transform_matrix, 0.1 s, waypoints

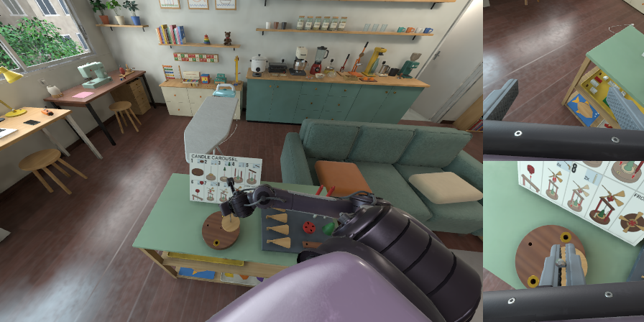R 485 -209 242, 58 -5 -82, -9 -100 0, 5. L 241 398 347, 83 -2 -56, 7 -99 13, 110. Base. Head -34 43. Camera 137 -30 874, 60 -42 -69, -56 -83 1
right matrix: 0.813 -0.089 0.576 0.485 -0.074 -0.996 -0.051 -0.209 0.578 -0.001 -0.816 0.242; gripper: 0.005
left matrix: 0.553 0.066 0.831 0.241 0.147 -0.989 -0.020 0.398 0.820 0.133 -0.556 0.347; gripper: 0.110
base: 0.000 0.000 0.000
head: -0.596 0.752

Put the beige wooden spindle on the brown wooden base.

right matrix: 0.814 -0.018 0.580 0.509 -0.019 -1.000 -0.005 -0.178 0.580 -0.007 -0.814 0.233; gripper: 0.000
left matrix: 0.551 0.063 0.832 0.240 0.147 -0.989 -0.022 0.397 0.821 0.135 -0.554 0.347
head: -0.594 0.753
